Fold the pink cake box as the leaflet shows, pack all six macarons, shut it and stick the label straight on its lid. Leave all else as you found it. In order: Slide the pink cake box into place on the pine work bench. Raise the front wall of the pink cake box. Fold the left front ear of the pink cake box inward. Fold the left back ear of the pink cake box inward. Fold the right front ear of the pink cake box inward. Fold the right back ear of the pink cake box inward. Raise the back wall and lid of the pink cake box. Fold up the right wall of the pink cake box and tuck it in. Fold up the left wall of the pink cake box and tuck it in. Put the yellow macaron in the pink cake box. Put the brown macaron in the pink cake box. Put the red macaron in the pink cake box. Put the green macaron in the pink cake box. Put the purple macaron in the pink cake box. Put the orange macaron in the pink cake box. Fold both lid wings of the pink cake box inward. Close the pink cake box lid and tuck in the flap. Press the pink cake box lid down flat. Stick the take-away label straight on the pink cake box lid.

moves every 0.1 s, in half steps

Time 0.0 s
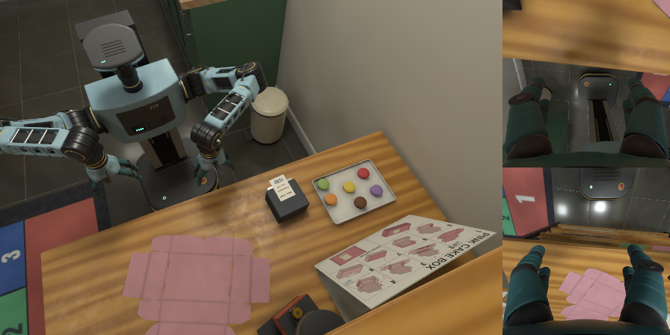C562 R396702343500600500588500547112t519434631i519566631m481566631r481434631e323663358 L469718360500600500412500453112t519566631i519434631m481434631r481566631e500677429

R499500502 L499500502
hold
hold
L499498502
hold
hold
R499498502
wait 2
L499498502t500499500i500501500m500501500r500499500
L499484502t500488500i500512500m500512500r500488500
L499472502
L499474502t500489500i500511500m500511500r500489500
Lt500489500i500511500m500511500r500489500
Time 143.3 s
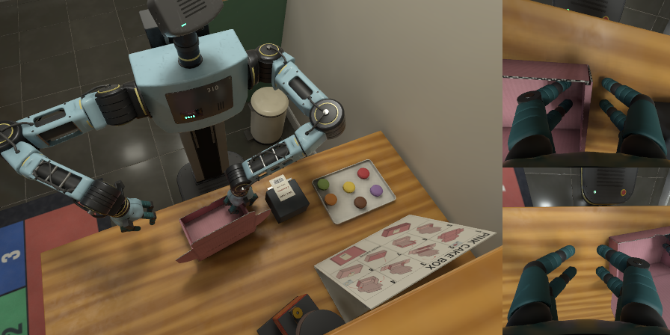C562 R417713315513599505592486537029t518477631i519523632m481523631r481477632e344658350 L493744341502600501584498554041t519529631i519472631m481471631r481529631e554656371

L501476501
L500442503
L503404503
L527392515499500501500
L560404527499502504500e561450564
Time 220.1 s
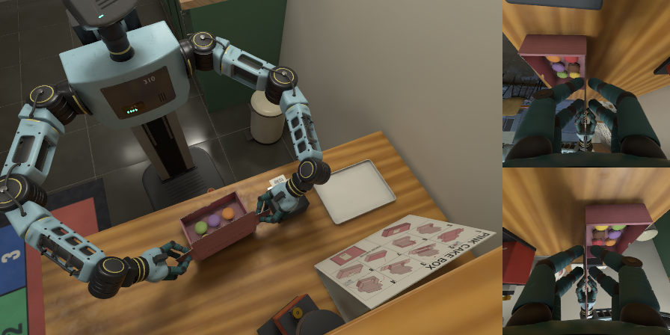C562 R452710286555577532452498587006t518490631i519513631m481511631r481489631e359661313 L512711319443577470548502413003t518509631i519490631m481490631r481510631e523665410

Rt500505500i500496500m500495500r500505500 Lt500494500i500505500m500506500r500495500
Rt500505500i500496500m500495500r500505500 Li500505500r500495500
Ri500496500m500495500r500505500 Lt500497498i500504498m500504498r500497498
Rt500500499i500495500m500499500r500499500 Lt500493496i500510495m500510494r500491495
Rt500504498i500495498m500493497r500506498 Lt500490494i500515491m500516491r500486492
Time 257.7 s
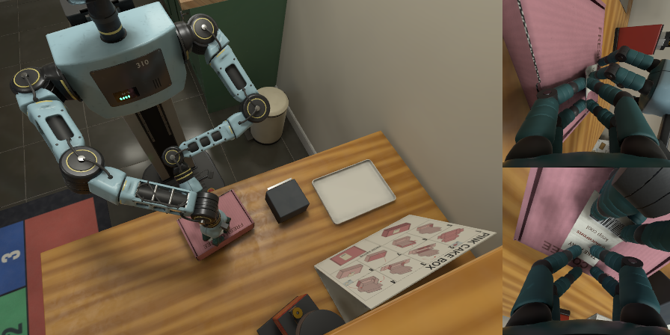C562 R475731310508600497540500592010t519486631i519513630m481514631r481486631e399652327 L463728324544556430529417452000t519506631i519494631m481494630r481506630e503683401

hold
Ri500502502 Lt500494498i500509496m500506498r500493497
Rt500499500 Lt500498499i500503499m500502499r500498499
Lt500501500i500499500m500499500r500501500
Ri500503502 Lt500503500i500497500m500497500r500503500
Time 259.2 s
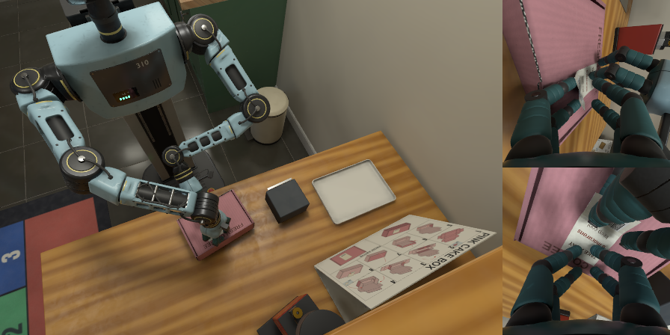C562 R475731310507600497540500592010t518487631i519513631m481514631r481486631e399652327 L463728325544556430529417452020t519516631i519480632m481484631r481516631e503683401

L486498521i500505498
L486496524i500505498
Ri500504503 L485496523
Rt500496502 L484496525i500502500
Rt499496502 L483496527
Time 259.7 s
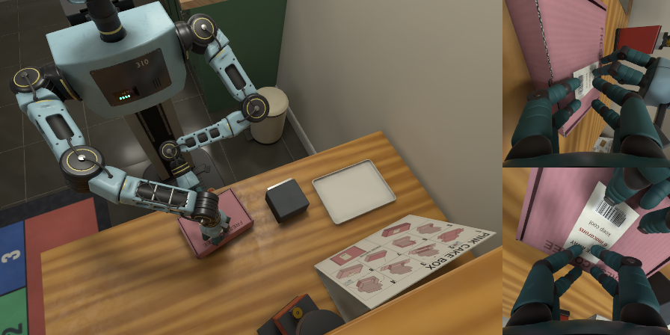C562 R475731311507600497540500592010t519487631i519514632m481514631r481486631e399652327 L460727330544556430529417452015t519516631i519484630m481484631r481516631e503684402

Rt499496502i500505502 L480494529503500500500
L481494528
Rt499495501 L488496520
L493498511501500502500
hold
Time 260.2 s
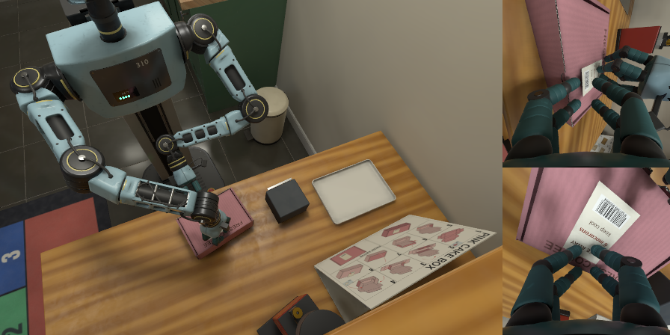C562 R475731311507600497540500592011t519486631i519514631m481514631r481486631e399652327 L457726335543557430530418451015t519516631i519484631m481484631r481516631e502685403

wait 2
Ri500505501
Rt500495502
L499500498
L497502497
hold
Ri500504502
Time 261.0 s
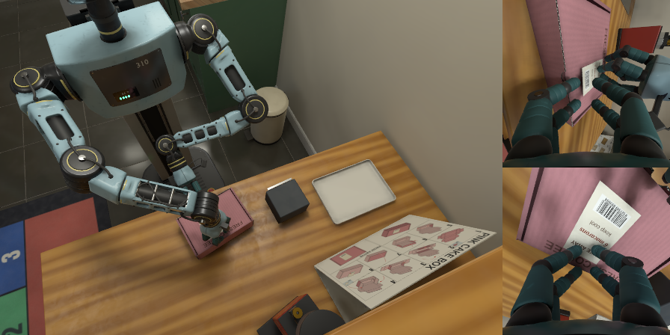C562 R475731311507600496540500592012t519487631i519514631m481514631r481486631e400652327 L456727334543557430530418451015t519516631i519484631m481484631r481516631e502685403

hold
Rt500494502
hold
Rt500494502i500503501 L501496502
L511478520503502500500
R496508501t499493502 L524460537507504502500
R481486515501500502500 L556462545511508504500
R465468533503500507500 L584474543513510507500
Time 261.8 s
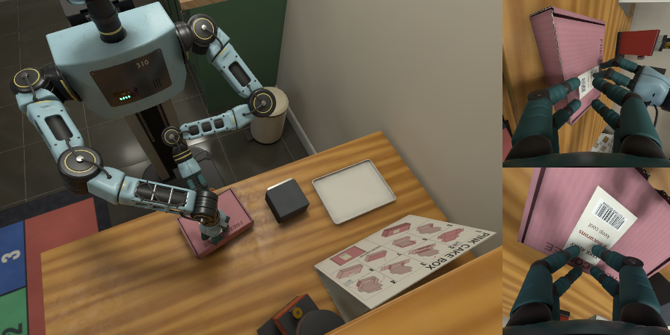C562 R473730312506600497540500592018t518482632i519516632m481514631r481486631e399652327 L462722340540561432530421447015t519516631i519484631m481484631r481516631e508682406

R452478549506500511500t500496502i500501501e468466477 L602486541516512507500
R448504557504500512500t501503499i500498499 L611490542516512507500
R460526545505500509500t501506498 L614492542518512509500
R476530524 L614492539518512509500
R489522509 L613492538518512509500
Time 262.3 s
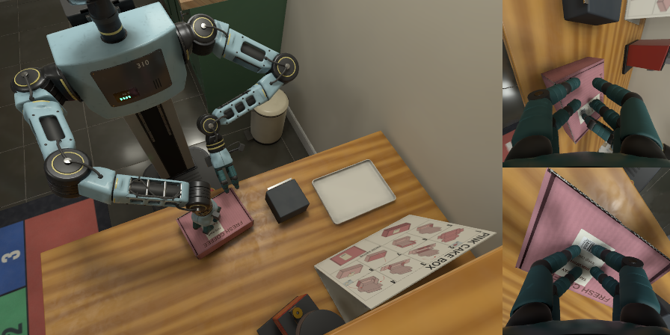C562 R466732320501600499540500592013t519485631i519515631m481514631r481486631e394649323 L486720349529572437529430434015t519516631i519484631m481484631r481516631e525668430

Ri500499500 L606494536516512507500
L574494525
Rr500500501 L538496513505504503500
hold
Rm500501501
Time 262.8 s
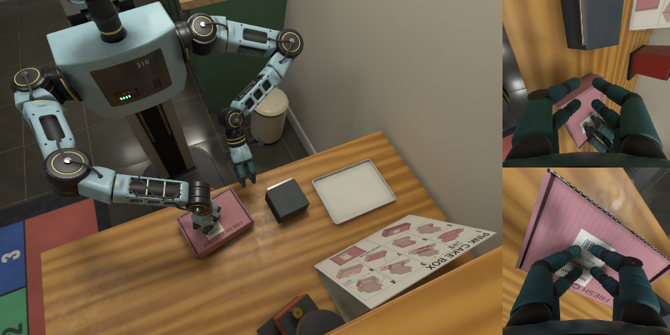C562 R466732320501600499540500592012t519486631i519514631m481514631r481486630e394649323 L498719353524576440528435429015t519516631i519484631m481484631r481516631e529659445

hold
L498500501
hold
Rr500499502
hold
R497504503t500494501i500506500m500508501r500492502 Lt500506500i500494500m500493500r500506500
R496468501t500482500i500518500m500522500r500477501 Lt500518500i500482500m500482500r500518500
R493430501501504502500t500480500i500523500m500532498r500467499 Lt500521500i500479500m500479500r500521500
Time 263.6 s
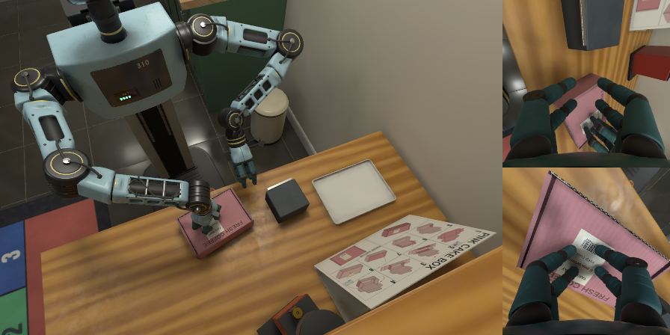C562 R466729320500600500540500592033t519475632i519524631m481526632r481475632e394648323 L498720353524577440528436429036t519527631i519474631m481474631r481526631e529659445

R482414494502516499500t500483500m500522499r500475499
R468426489505528496500t500491500m500508500r500491499e461458480
R459450481506538495500m500499501r500501500e452468479
R454468478506542495500m500497500e451474480
R456478477506542495500r500503500e449484482
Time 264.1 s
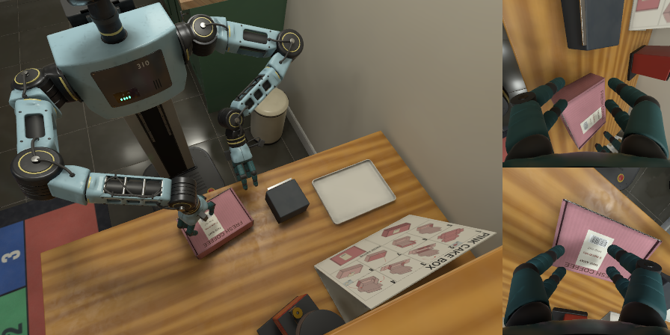C562 R459717317504600502560496580059t519462631i519537631m481539631r481460631e385640319 L498720353524576440528436429059t519538631i519463631m481463631r481537631e529659446

R455484480505542493500
R455482480505544493500
R454484481505544493500
R455484480506544495500
R455484480505542496500
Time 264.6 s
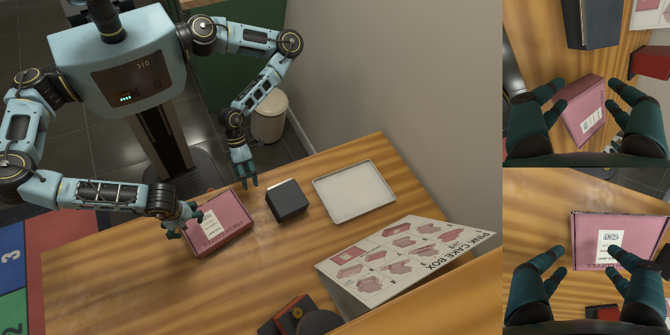C562 R450713312509599503582490556059t519462631i519538631m481538631r481462631e372637315 L498720353524576440528436429059t519538631i519463631m481463631r481538631e529659446

R455482480505542496500
R455482480503544495500e448486496
R455484480505544493500e452486498
R455484480505544493500
R455484480505542493500
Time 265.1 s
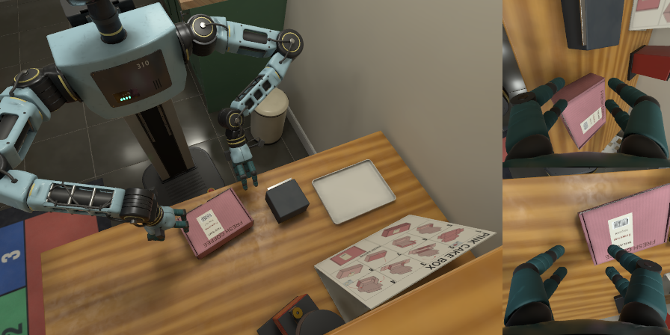C562 R442710308514599503594486530059t519462631i519538631m481538631r481462631e361635314 L498720353524576440528436429059t519538631i519463631m481463631r481538631e529659446

R458484480505540493500
R470488488503528497500
R483494495
R494498499
R498498501500502500500
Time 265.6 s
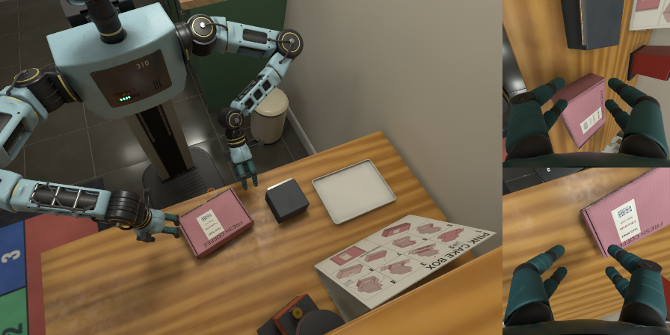C562 R437708305517599502598483511059t519462631i519538631m481538631r481462631e354634314 L498720353524576440528436429059t519538631i519463631m481463631r481538631e529659446

hold
R498498501
hold
hold
R497500500
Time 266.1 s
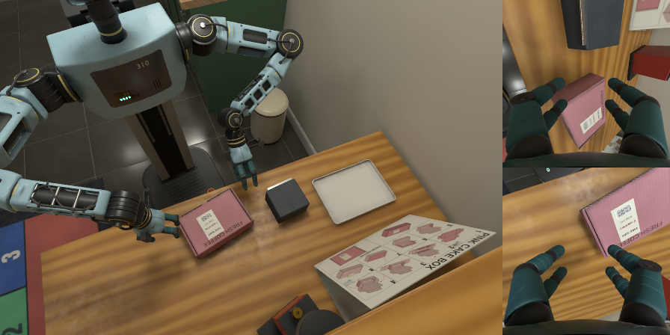C562 R437708305517599502598483511059t519462631i519538631m481538631r481462631e354634314 L498720353524576440528436429059t519538631i519463631m481463631r481538631e529659446

hold
L497498503
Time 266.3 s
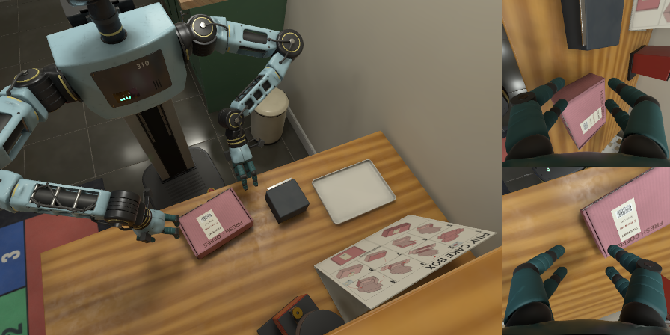C562 R437708305517599502598483511059t519462631i519538631m481538631r481462631e354634314 L498720353524576440528436429059t519538631i519463631m481463631r481538631e529659446

hold
hold
hold
hold
L498500501
done
